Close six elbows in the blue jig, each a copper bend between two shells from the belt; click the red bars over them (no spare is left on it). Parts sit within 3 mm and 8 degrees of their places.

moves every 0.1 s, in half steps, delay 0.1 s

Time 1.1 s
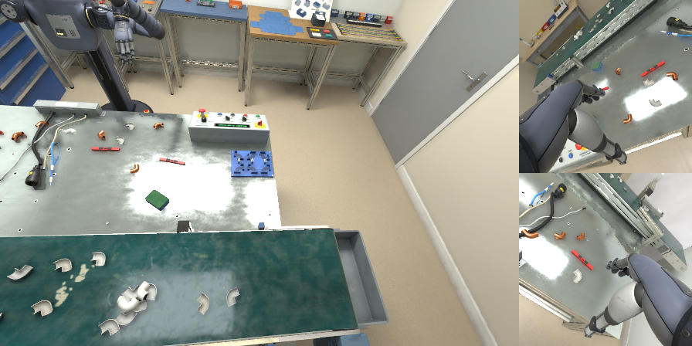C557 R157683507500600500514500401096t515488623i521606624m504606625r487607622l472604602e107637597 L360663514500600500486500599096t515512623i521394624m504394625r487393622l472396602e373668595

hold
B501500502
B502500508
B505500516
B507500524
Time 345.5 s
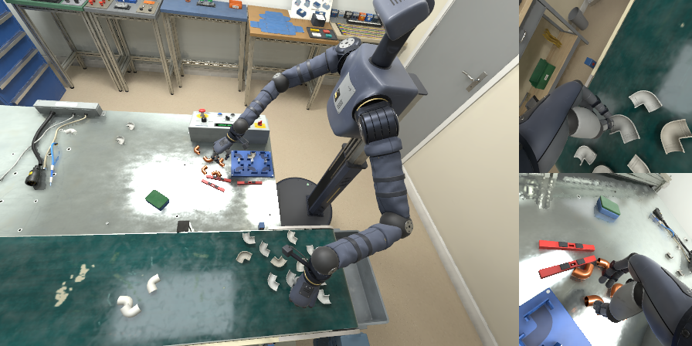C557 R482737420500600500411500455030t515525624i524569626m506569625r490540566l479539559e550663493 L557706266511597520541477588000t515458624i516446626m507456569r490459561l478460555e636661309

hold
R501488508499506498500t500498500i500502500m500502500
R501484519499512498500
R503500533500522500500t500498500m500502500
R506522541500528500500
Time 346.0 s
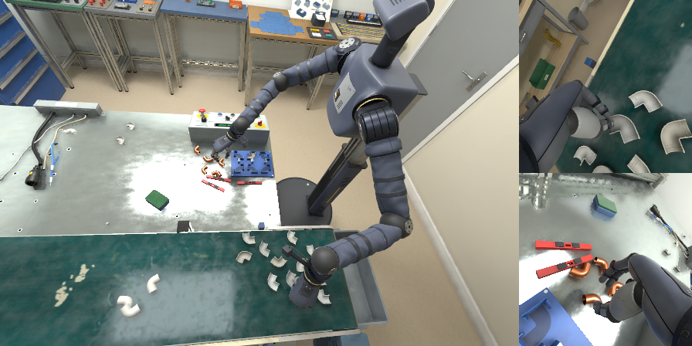C557 R482735422500600500409500459032t515523624i524571626m506570625r490540566l479539559e550663495 L557706266511597520541477588000t515458624i516446626m507456569r490459561l478460555e636661309

R504530531500524500500
R502526514500516500500
R500514506502508499500
R501506502
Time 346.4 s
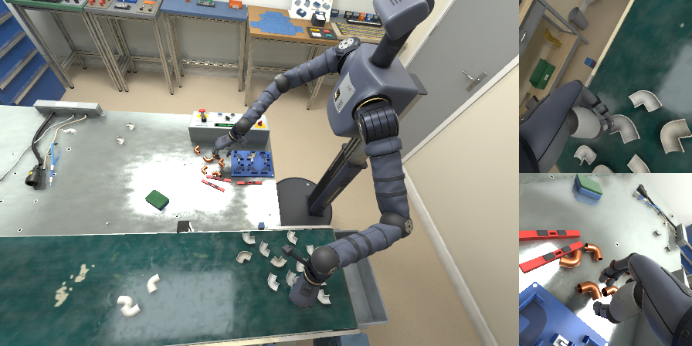C557 R483740429500600499403500476034t515522624i524571626m506571625r490540566l479539559e553667496 L557706266511597520541477588000t515458624i516446626m507456569r490459561l478460555e636661309

hold
hold
R493502494
R487504488499496503500
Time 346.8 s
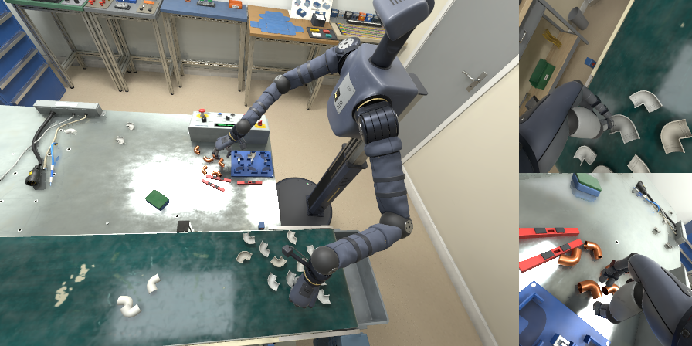C557 R483741429501600500403501477034t515522624i524571626m506571625r490540566l479539559e553667496 L557706266511597520541477588000t515458624i516446626m507456569r490459561l478460555e636661309

R483504485499494503500
R485508484500494500500
R492524490
R497538499
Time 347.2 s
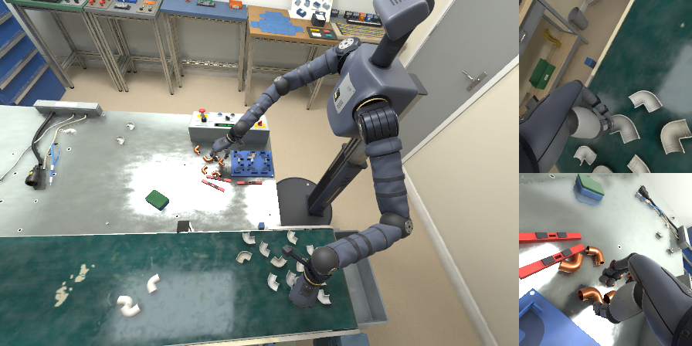C557 R479742426500600500404500473034t515522624i524571626m506571625r490540566l479539559e552667491 L557706266511597520541477588000t515458624i516446626m507456569r490459561l478460555e636661309

R501534502
R500522500
R500514500
R500510500t500505500i500495500m500496500
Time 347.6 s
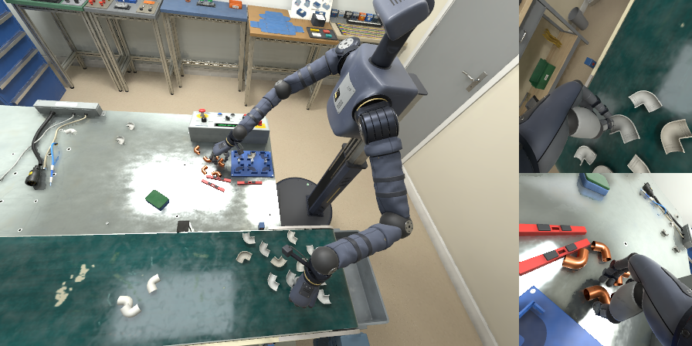C557 R479749426500600500404500473034t515522624i524571626m506571625r490540566l479539559e554668486 L557706266511597520541477588000t515458624i516446626m507456569r490459561l478460555e636661309

R500506500t500511500i500489500m500489500
R500504500t500505499i500498499m500498499l500500499
Rt500502500i500497500m500498500l501500500
Ri500498500m500499500
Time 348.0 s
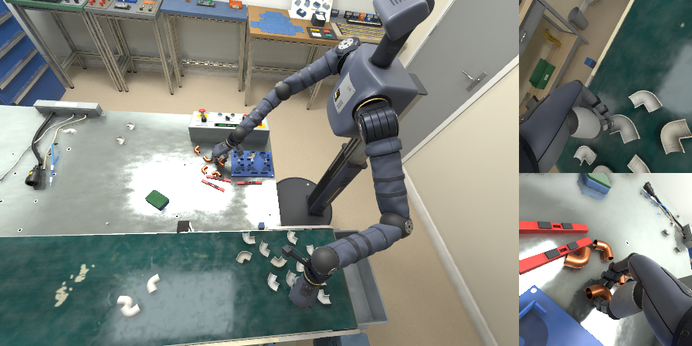C557 R479751425500600500404500473020t515530624i524564625m506564625r490540566l478539559e554669484 L557706266511597520541477588000t515458624i516446626m507456569r490459561l478460555e636661309

Rt500505499i500495499m500495499r500500499l500500499
Rm500496499r500500497l500500497
Ri499497499 Lt502495499
R501496502t501505499r500500497l500500498
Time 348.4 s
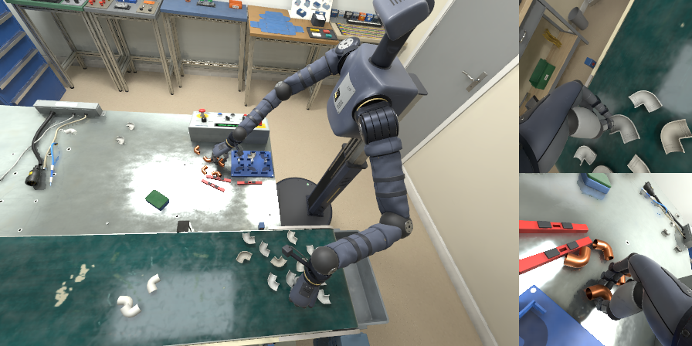C557 R479751426500600500404500473017t515530624i524562625m507563625r491540564l479539558e554669484 L557706266511597520541477588000t515458624i516446626m507456569r490459561l478460555e636661309

R503476501504496499500r500500497l500500498e489486520
R508456503510488494500l500501498
R522454511521470483500r499501498
R537462517533452474500
